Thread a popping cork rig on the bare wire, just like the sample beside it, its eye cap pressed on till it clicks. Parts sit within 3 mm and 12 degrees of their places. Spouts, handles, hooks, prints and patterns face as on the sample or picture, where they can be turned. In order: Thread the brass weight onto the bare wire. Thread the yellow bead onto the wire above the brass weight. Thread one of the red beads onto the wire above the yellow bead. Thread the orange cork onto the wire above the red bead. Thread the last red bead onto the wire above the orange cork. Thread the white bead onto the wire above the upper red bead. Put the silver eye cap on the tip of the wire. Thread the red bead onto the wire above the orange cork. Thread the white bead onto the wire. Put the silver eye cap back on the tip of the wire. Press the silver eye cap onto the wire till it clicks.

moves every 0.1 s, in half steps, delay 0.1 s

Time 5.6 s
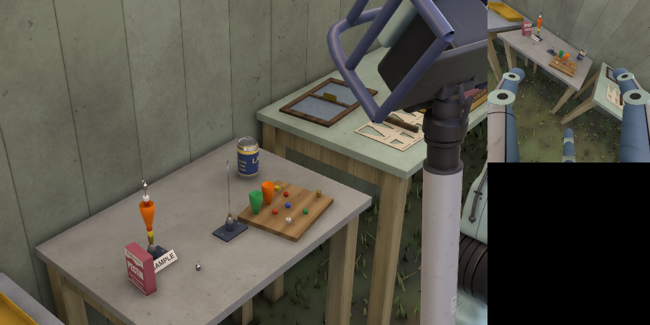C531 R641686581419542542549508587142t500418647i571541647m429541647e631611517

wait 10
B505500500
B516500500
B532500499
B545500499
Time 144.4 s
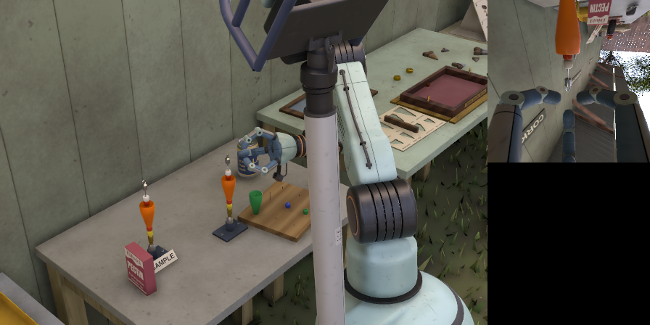C531 R492715623409490459540452422027t500479632i519511632m482511632e550646605

R497496502529474507500
R497496502527476508500
R498494501526476506500
R497494502526474506500
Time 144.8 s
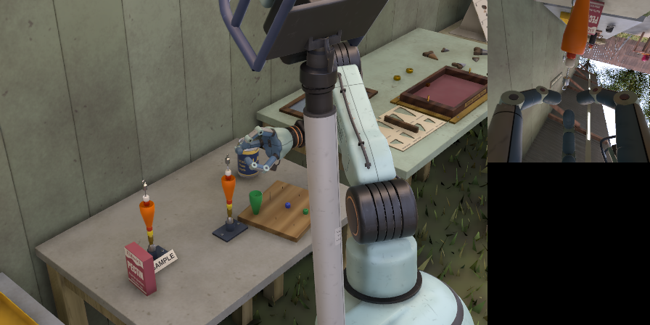C531 R492715623419496442557471423027t500479632i519511632m482511632e548649606

R495494503527474508500
R496494500527474508500
R496494500527476508500
R496494500527476508500
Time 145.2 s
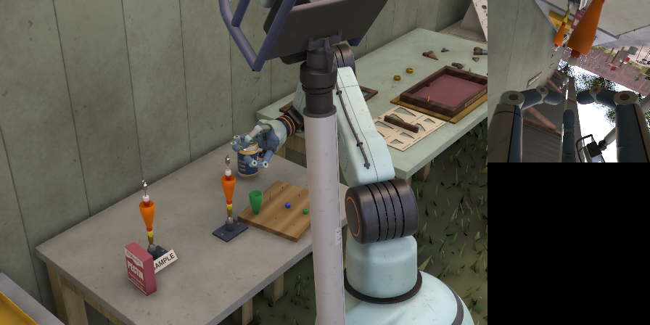C531 R492714623432506427572490432027t500479632i519511632m482511632e544650606

R496494500527474508500
R493494499528474505500
R493494499528476505500
R495492498527474508500
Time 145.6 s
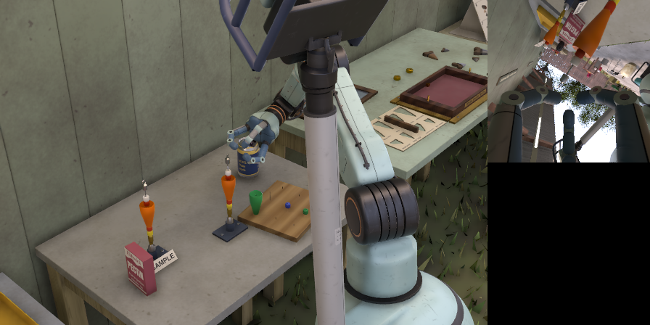C531 R491713623446519418584507446027t500479632i519511632m482511632e540650605

R495492498527474508500
R493494499526476506500
R493494499526474506500
R495494498526474506500
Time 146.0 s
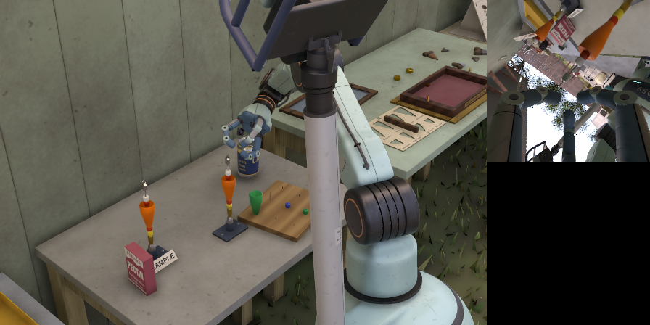C531 R490712622461534414592521466027t500479632i519511632m482511632e536648603

R495494498527474508500
R495494498527476508500
R495496498529474507500
R495496498528474505500
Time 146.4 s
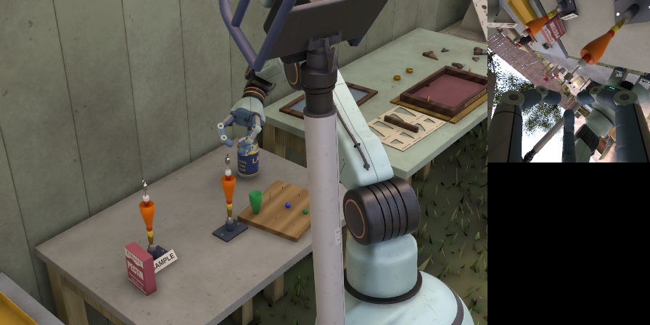C531 R489711622475549417595531490027t500479632i519511632m482511632e533645600

R494494497526474506500
R494494497527476508500
R493496495529474507500
R493496495528474505500
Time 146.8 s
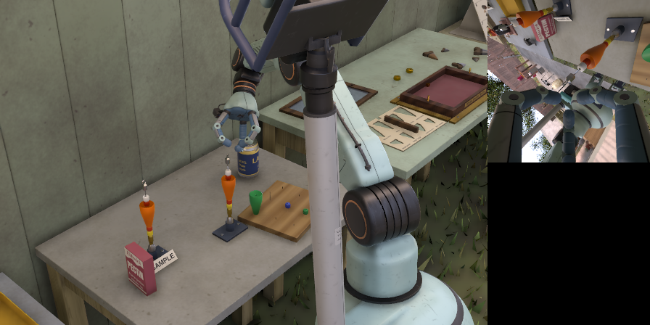C531 R488711622487565425592535515027t500479632i519511632m482511632e530639594

R494496497526474506500
R494496497527476508500
R494498497529476507500
R494498497529474507500
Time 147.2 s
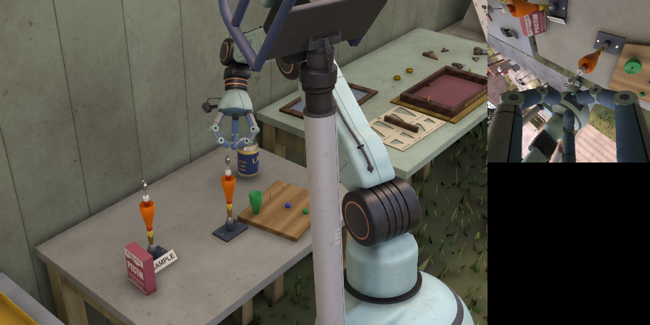C531 R487710621496579438585535539027t500479632i519511632m482511632e528632587

R493496495526474506500
R493496495526474506500
R494498494529474507500
R495500496529474507500
